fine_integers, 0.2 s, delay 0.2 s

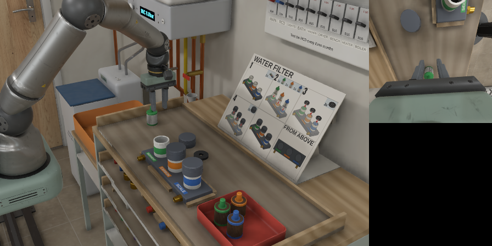R 513 24 127, 0 0 -100, -100 0 0, 32. Camera -64 -1145 752, 44 76 -47, 86 -50 0
51310,2443,12744,22236,-22157,-1,3181

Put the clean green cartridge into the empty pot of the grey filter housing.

52617,10888,11481,22250,-22187,-7,3181
